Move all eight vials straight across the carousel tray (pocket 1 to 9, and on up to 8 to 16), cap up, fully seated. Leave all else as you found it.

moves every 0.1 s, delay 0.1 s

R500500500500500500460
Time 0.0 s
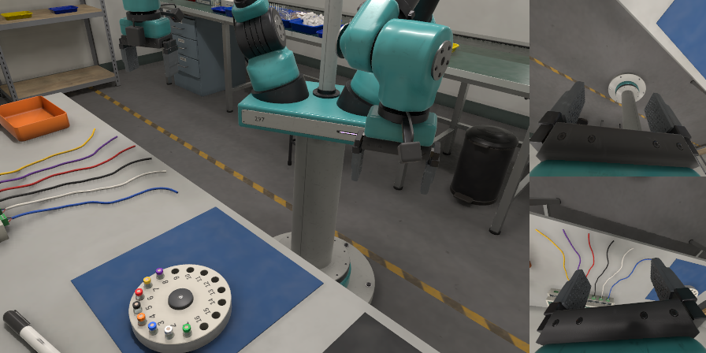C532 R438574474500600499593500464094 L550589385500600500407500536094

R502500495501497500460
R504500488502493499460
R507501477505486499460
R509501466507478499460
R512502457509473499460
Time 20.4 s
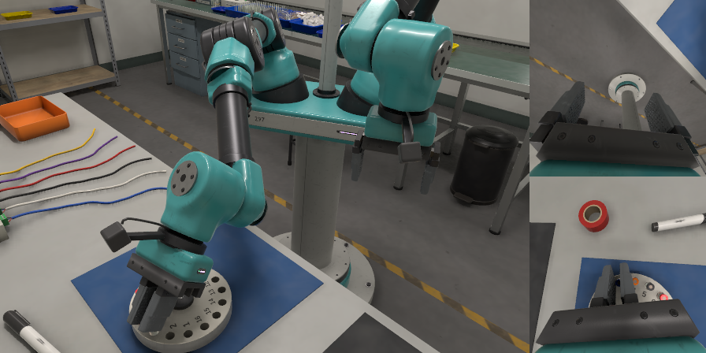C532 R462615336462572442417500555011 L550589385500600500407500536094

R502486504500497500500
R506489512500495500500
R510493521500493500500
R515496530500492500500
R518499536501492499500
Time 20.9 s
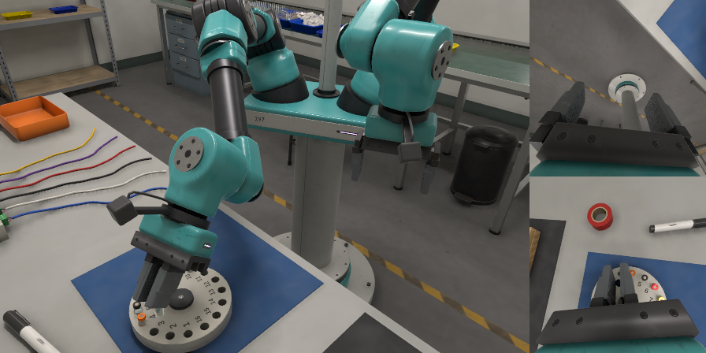C532 R465608343466571439412500548011 L550589385500600500407500536094

R520502539501492499500
R519504537500492499500
R516506531500492499500
R512508523501493499500
R507508513501496499500
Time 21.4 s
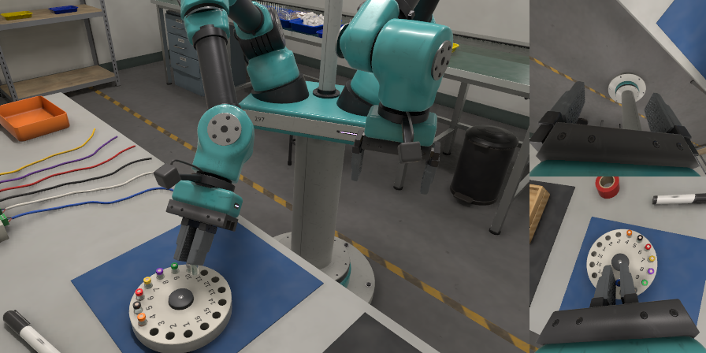C532 R474609360475572435407500536011 L550589385500600500407500536094

R503506505500498500500
R501504502500499500500
hold
hold
hold
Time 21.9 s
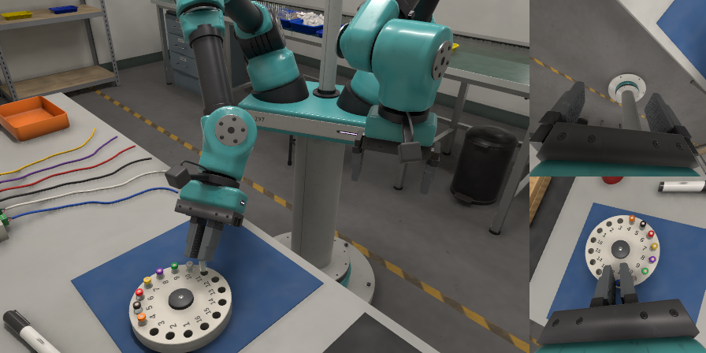C532 R476612364478572435405500532011 L550589385500600500407500536094

R500502499
R501504499
R501505500500499500500
R500505500
R500505500
R500505500
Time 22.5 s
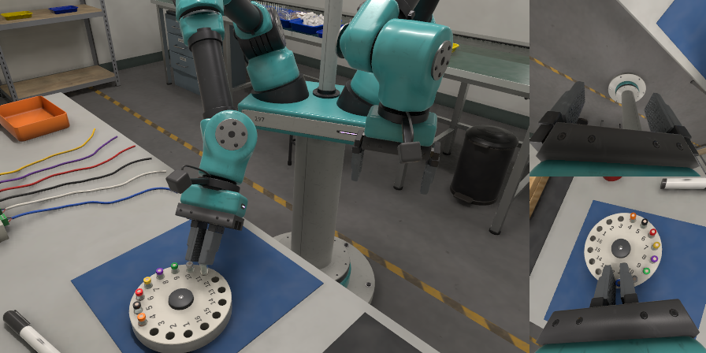C532 R476614364478572434405500532011 L550589385500600500407500536094

R500506500
R500506500
R500506500
R500505500
R500503500
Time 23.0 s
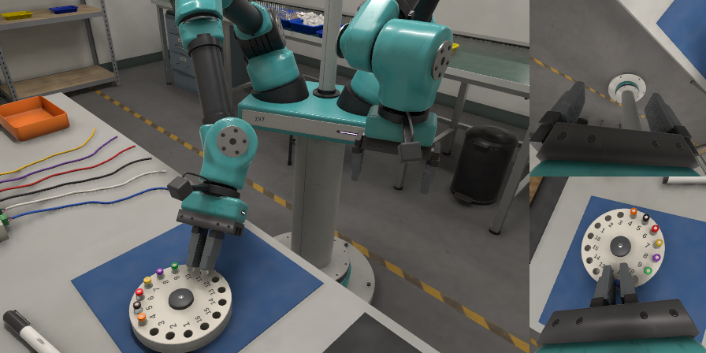C532 R476617364478572434405500532011 L550589385500600500407500536094

hold
hold
R500500500500500500510
R500500500500500500503
hold
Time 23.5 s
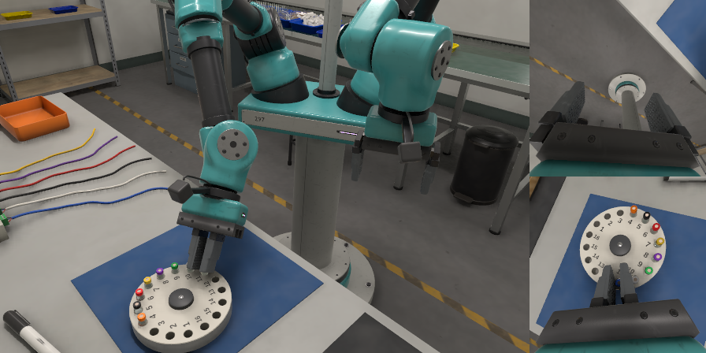C532 R476618364478572434405500532012 L550589385500600500407500536094

R500497500
R499492500
R498488498
R496487494501499500505
R491489486501497500500
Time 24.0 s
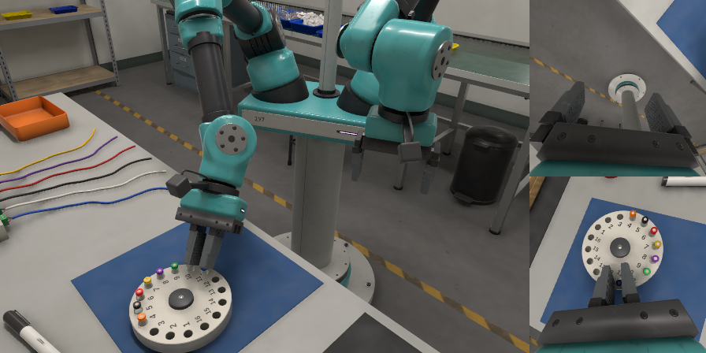C532 R476614363478572434405500531014 L550589385500600500407500536094

R484491478502496499500
R480495475502497499500
R481497474502497500500
R481499474502497500500
R482501475502497500500
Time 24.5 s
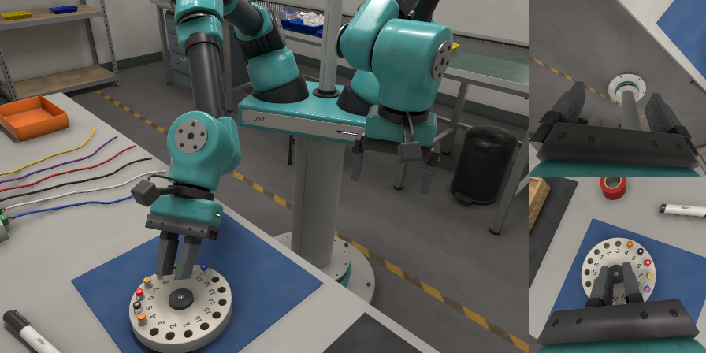C532 R467611352483575436403500526019 L550589385500600500407500536094

R482503475502497500500
R485505478501497500500
R490506484501497500500
R494506490501498500500
R498503495
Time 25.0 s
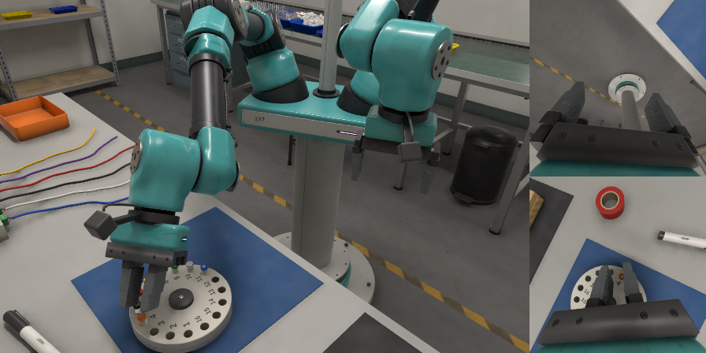C532 R459613340487576437402500520019 L550589385500600500407500536094

hold
hold
hold
R499503500
R499507500
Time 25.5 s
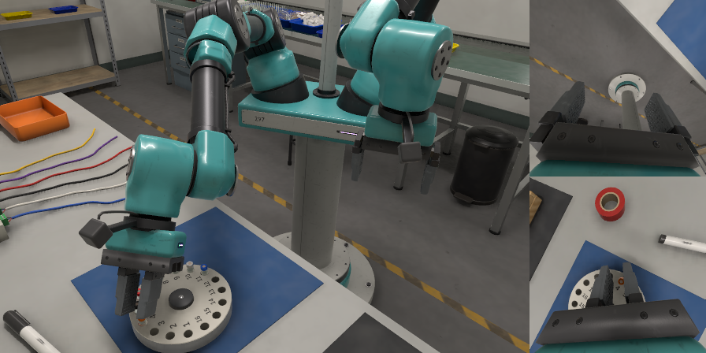C532 R458614339488576437402500519019 L550589385500600500407500536094

R499509500
R500509500
R500507500
R500504500
R499502500
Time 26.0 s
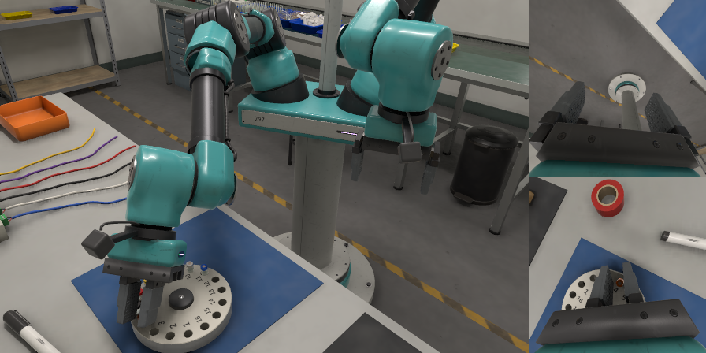C532 R458618339488577437402500519019 L550589385500600500407500536094

hold
R500500500500500500489
hold
hold
hold
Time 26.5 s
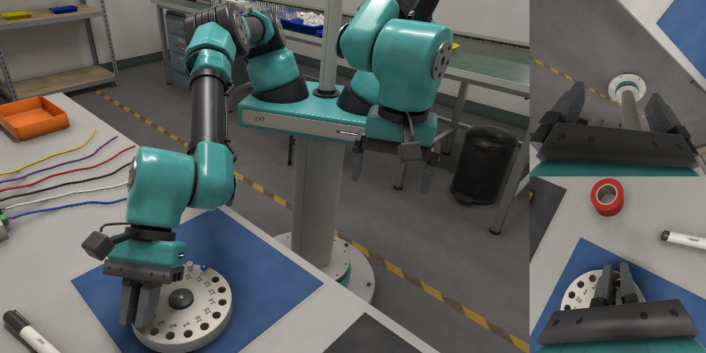C532 R458618339488577437402500519011 L550589385500600500407500536094

hold
R500500500500500500496
hold
R500500500500500500504
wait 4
R500496500
R500492500
R500488500
R500487500
R501485501500502500500
R503487504501505500500
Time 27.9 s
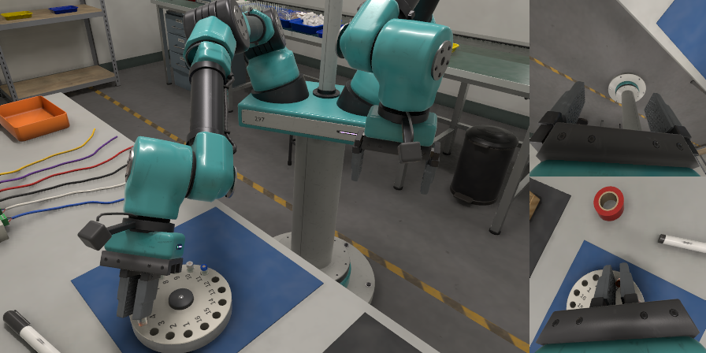C532 R458613339487576437402500520011 L550589385500600500407500536094

R509489509500508500500
R516492515500510500500
R522495521500511500500
R526499525500511500500
R529502527500511500500
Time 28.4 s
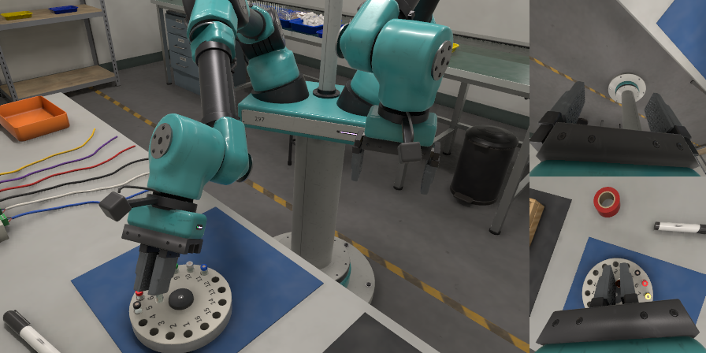C532 R464608346478577440406500534011 L550589385500600500407500536094

R530503528500511500500
R525505525500511500500
R518506517500510500500
R511508511500507499500
R505507505500504499500
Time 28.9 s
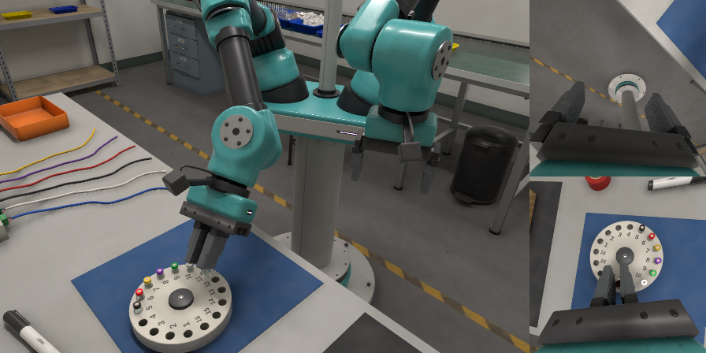C532 R478610359466577445415500552011 L550589385500600500407500536094

R502505502
hold
hold
hold
R500501500
R501502499
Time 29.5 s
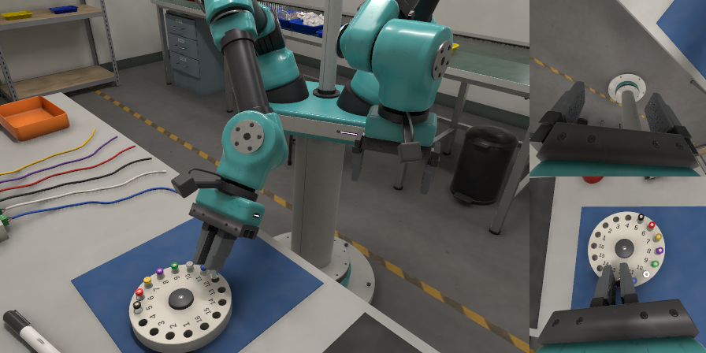C532 R480612360465577446417500555011 L550589385500600500407500536094

R501503499
R501503500
R500504500
R500505500
R500505500
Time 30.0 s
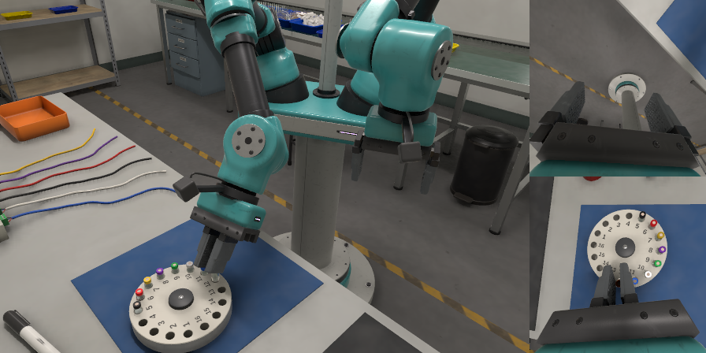C532 R480614360465577446417500555011 L550589385500600500407500536094

R500505500
R500505500
R500506500
R500506500
R500505500
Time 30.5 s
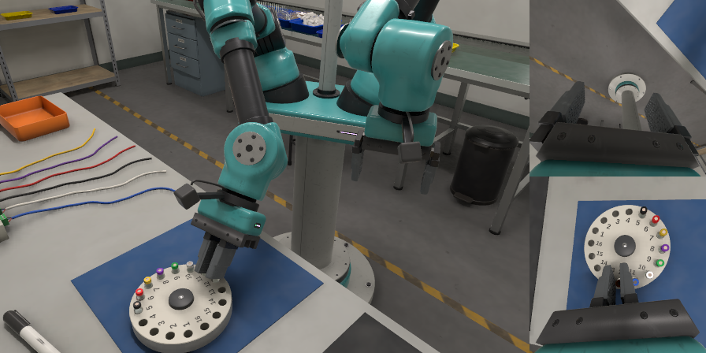C532 R480617360465577446417500555011 L550589385500600500407500536094

R500504500
hold
hold
R500500500500501500510
R500500500500501500503
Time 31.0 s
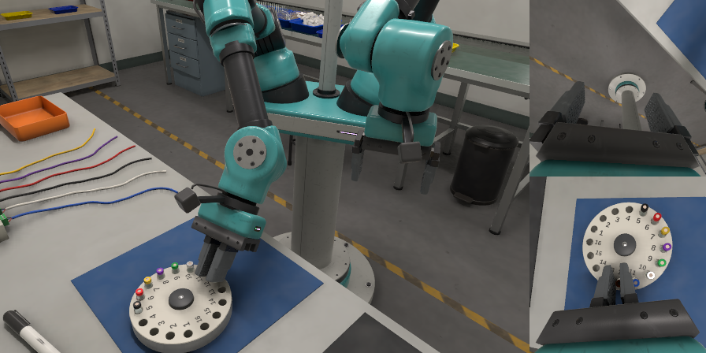C532 R480618360465577447417500556016 L550589385500600500407500536094

hold
R499498500
R500493500
R498489499501499500500
R495487497501498500505
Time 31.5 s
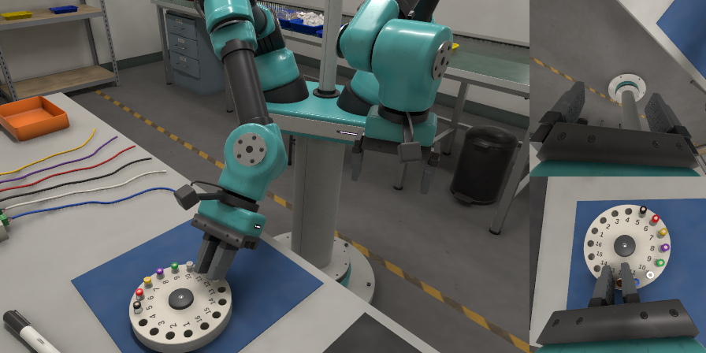C532 R480616360465577447417500556014 L550589385500600500407500536094

R488488493502498499500
R479490487503497498500
R470494482504496498500
R463497478504495498500
R462501478504495497500
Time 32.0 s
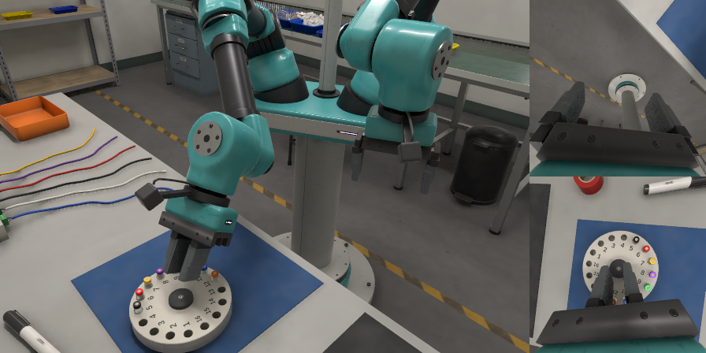C532 R469611353470581449414500551019 L550589385500600500407500536094

R465503479504496498500
R474506484504497498500
R485508490503497499500
R493505495502498500500
R497502498
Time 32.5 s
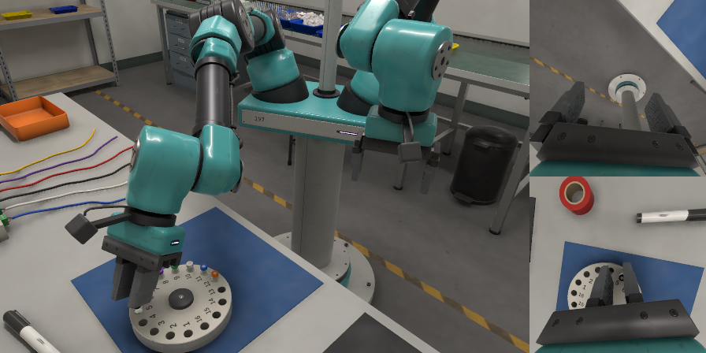C532 R455614345477585452410500544019 L550589385500600500407500536094

R499500499500500500500
hold
hold
R500503500
R499506501
R499509501
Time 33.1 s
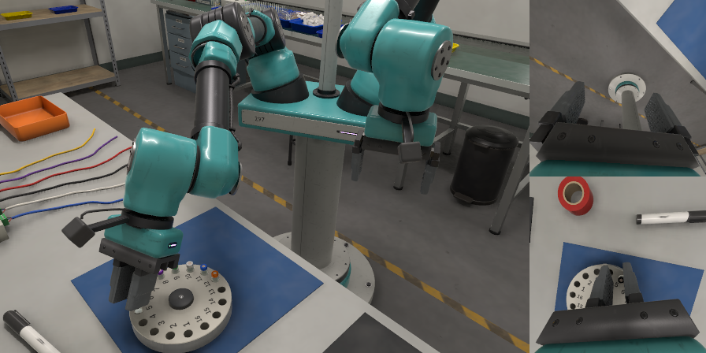C532 R454614345477585453410500544019 L550589385500600500407500536094

R499509501
R500508500
R500505500
hold
R500501500
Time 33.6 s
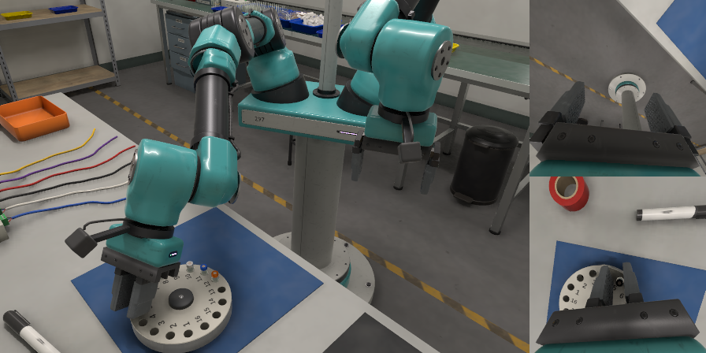C532 R454619345477585453410500544019 L550589385500600500407500536094

R500500500499500500489
hold
hold
hold
hold
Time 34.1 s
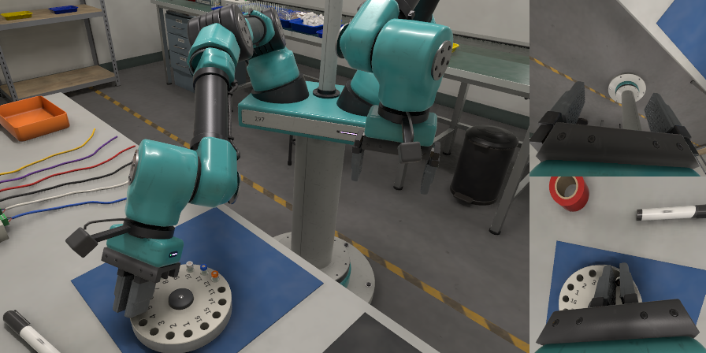C532 R454619345477585452410500544011 L550589385500600500407500536094

R500501500501500500497
R500501500501500500497
R500501500500500500497
R500501500500500500497
hold
R500499500
R500495500
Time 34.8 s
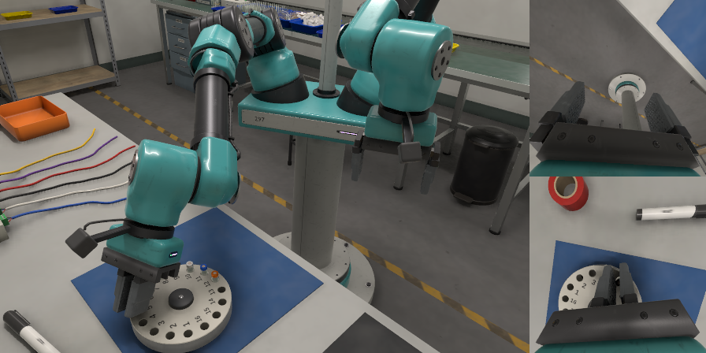C532 R454619345477585453410500544010 L550589385500600500407500536094

R500490500
R500486500
R501485500500499500500
R503485500500496500500
R510487503500493500500
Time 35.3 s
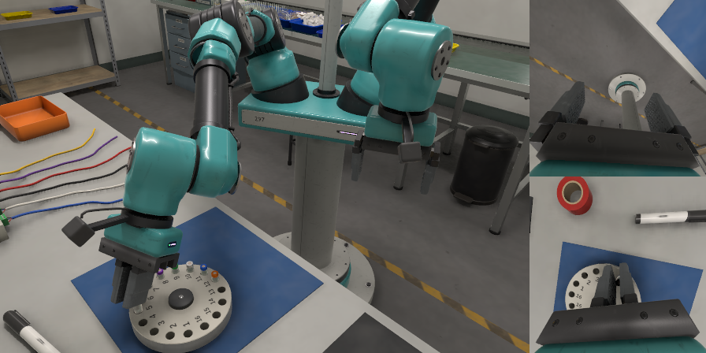C532 R454613345477585453410500544010 L550589385500600500407500536094

R519491506500491500500
R530495510500489500500
R540498513500487500500
R543500514500487499500
R541503514500488499500
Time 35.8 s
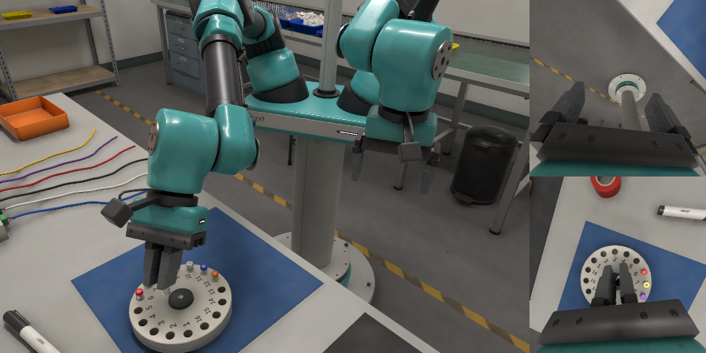C532 R467609349486585449403500526010 L550589385500600500407500536094

R535505512500489500500
R526507509500490500500
R516507505500493500500
R507506502
R503504501500499499500
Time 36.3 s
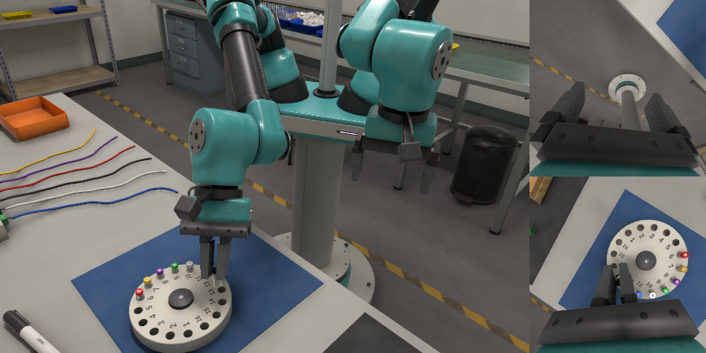C532 R484612354496585447400500508010 L550589385500600500407500536094

hold
hold
hold
R500502500
R500504499
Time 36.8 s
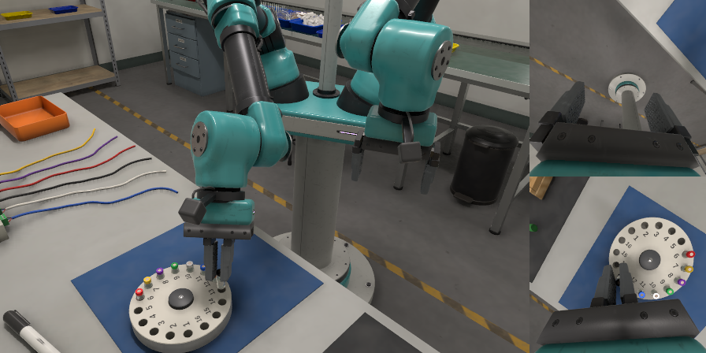C532 R485613355497585447400501507010 L550589385500600500407500536094

R500505499
R500505500
R500505500
R500506500
R500506500
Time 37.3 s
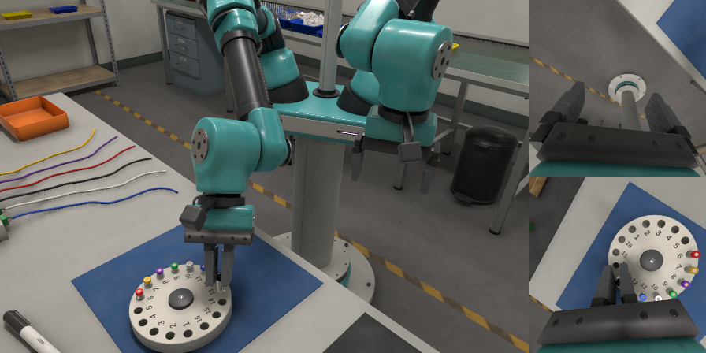C532 R485616354497585447400500507010 L550589385500600500407500536094

R500505500
R500505500
R500505500
R500504500
hold
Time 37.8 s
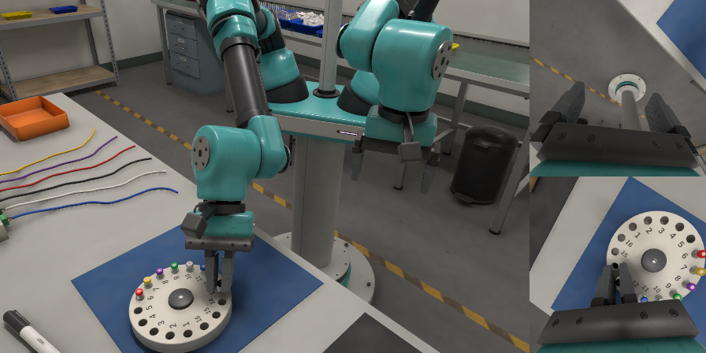C532 R485618354497585447400501507010 L550589385500600500407500536094

hold
R500500500500500501509
hold
hold
hold
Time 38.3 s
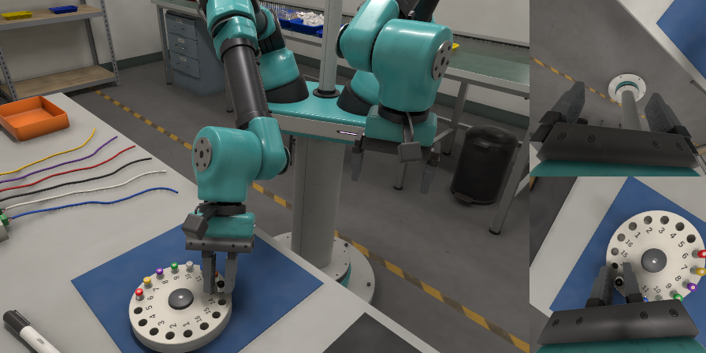C532 R485619354496585447400500507019 L550589385500600500407500536094

hold
R500498500
R500493500
R498489499501500499500
R495487499502501499500
R486489499503502500500
R475490497503503500500
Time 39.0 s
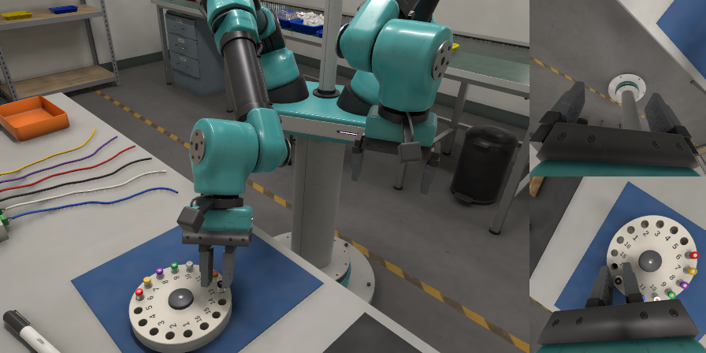C532 R483614354496586448400500507019 L550589385500600500407500536094

R464494496504505499500
R457496495505505499500
R455501495505504500500
R460505495505504500500
R470506496504504500500
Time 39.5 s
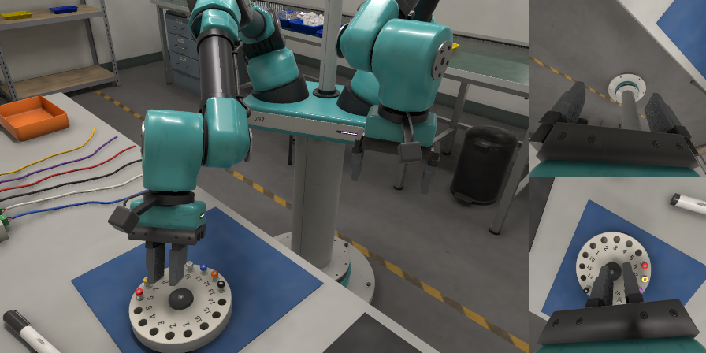C532 R464612352494589455401500515019 L550589385500600500407500536094

R481508498503503500500
R490506499502502500500
R497503499
R500500499
hold
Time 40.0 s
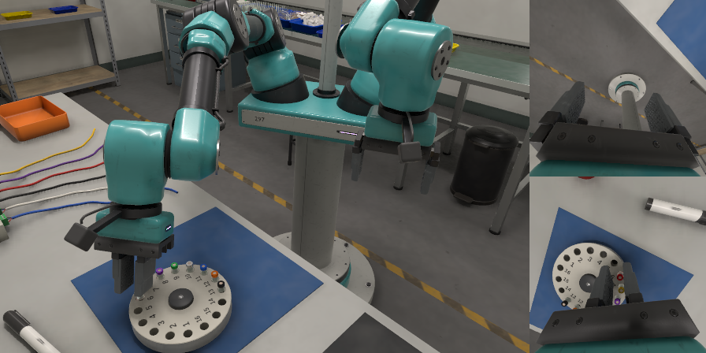C532 R454615351492591460402500519019 L550589385500600500407500536094

hold
R500502500
R500506501
R499509501
R499509500
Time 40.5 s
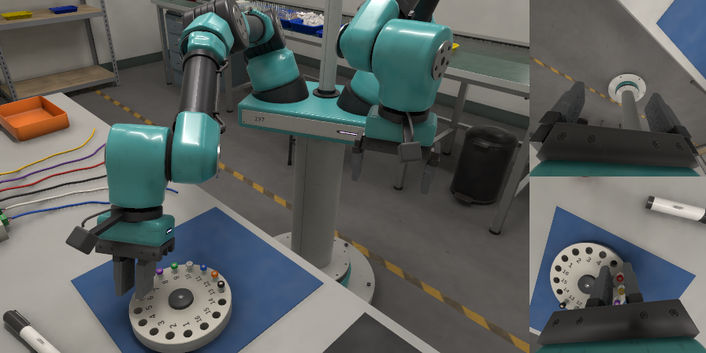C532 R454617351492591460402500519019 L550589385500600500407500536094

R500508500
R500506500
R500503500
hold
hold
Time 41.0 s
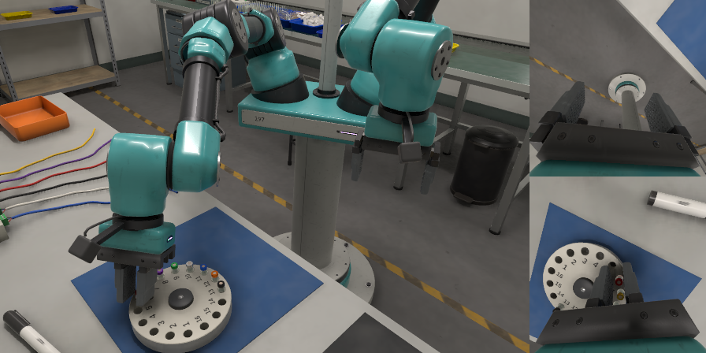C532 R454620351492591460402500519019 L550589385500600500407500536094

R500500500500500500489
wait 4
R500500500500500500497
R500500500500500500497
R500500500500500500497
R500500500500500500497
hold
R500497500
R500493500
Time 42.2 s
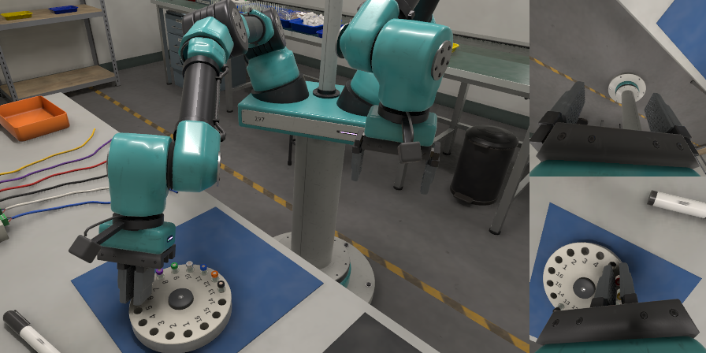C532 R454619351492591460402500519010 L550589385500600500407500536094

R500488500
R500485500
R502485500
R506486499
R515489499
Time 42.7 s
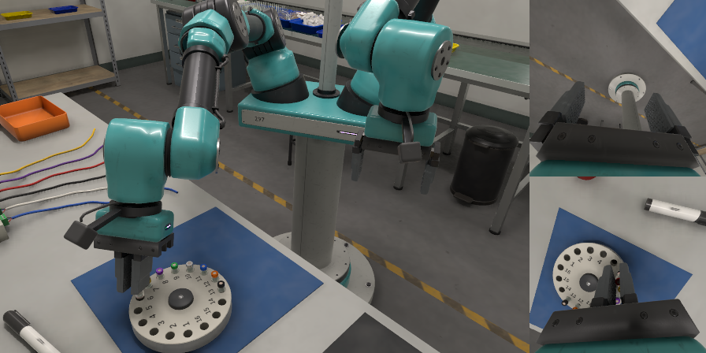C532 R455613351492591460402500519010 L550589385500600500407500536094

R525493499
R535497498
R542499497
R544502497
R541504497
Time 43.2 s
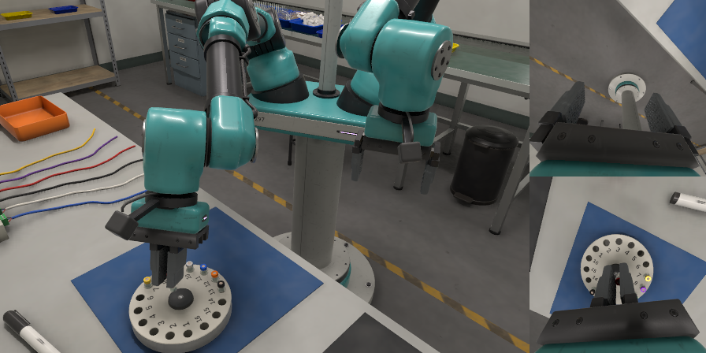C532 R472610350492591460402500519010 L550589385500600500407500536094

R531506498
R520507499
R510506499
R505505500
hold
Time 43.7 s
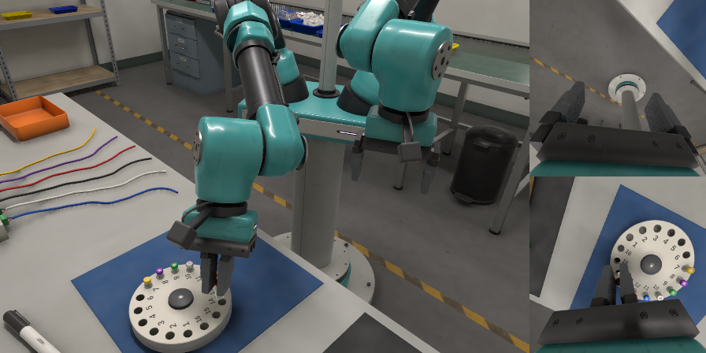C532 R485613349492591460402500519010 L550589385500600500407500536094

R500501500
hold
hold
hold
R500502499
R500504499
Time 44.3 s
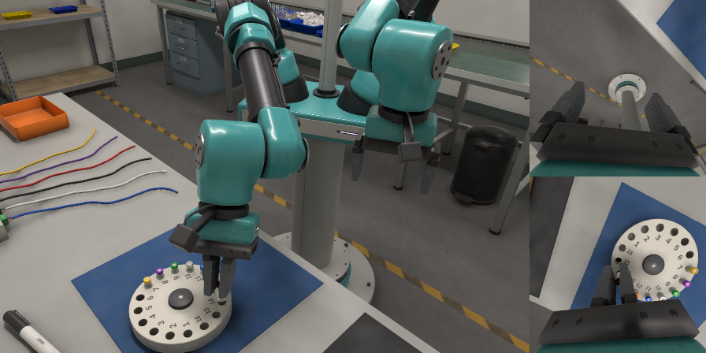C532 R485614349492591460402500519010 L550589385500600500407500536094

R500506500
R500506500
R501506500
R500507500
R500505500
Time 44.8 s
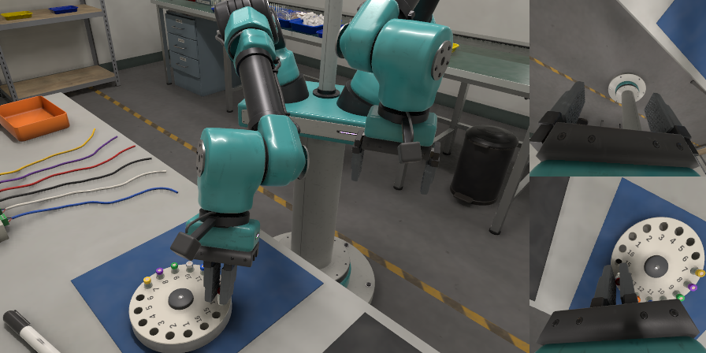C532 R485617349492591460402500519010 L550589385500600500407500536094

R500505500
R500505500
R500505499
hold
R500500500
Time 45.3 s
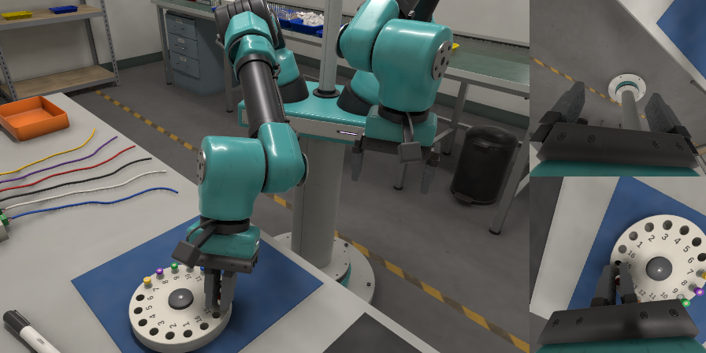C532 R485620349492591460402500519010 L550589385500600500407500536094

hold
hold
R500500500500500500509
hold
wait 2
R500499500
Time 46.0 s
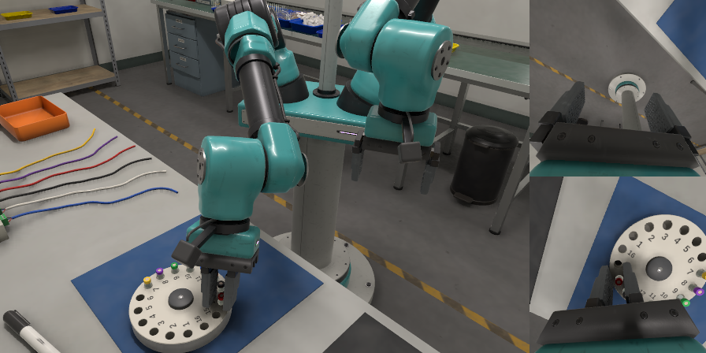C532 R485620349492591460402500519019 L550589385500600500407500536094

R500495500
R499491500
R496488501499501500500
R491487502499502500500
R481489505499503500500
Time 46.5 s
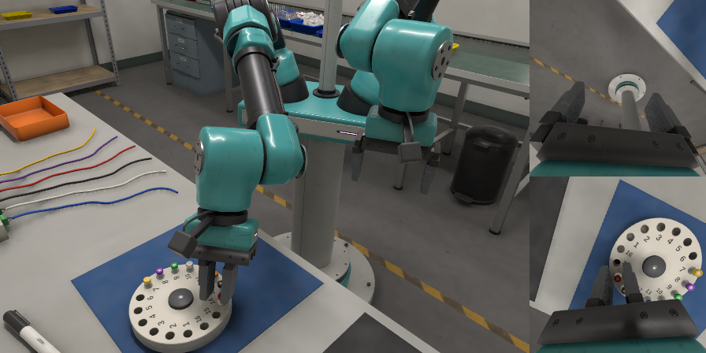C532 R484615349492591459402500520019 L550589385500600500407500536094

R470492508498504501500
R460494511497504501500
R457498513498504500500
R458502512498505500500
R464505510498505501500
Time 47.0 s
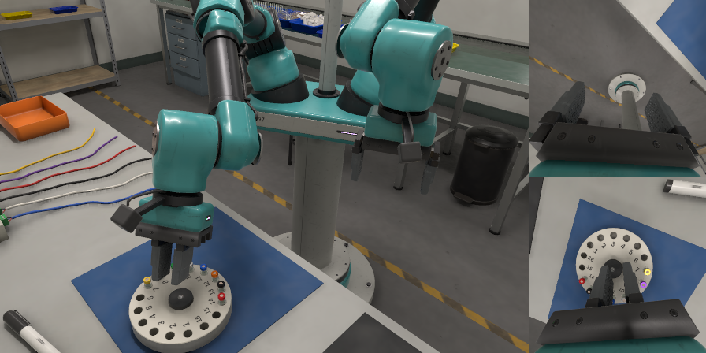C532 R465612354488589457404500527019 L550589385500600500407500536094

R476506507498503501500
R486505504499502500500
hold
R499501500
hold
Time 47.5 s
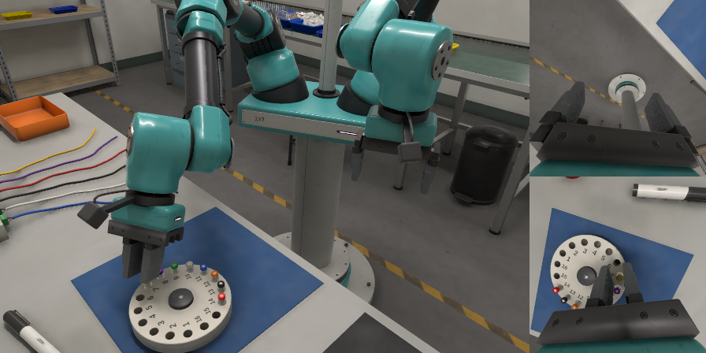C532 R455614357485588456405500532019 L550589385500600500407500536094

R500501500
hold
hold
R500502500
R500505500
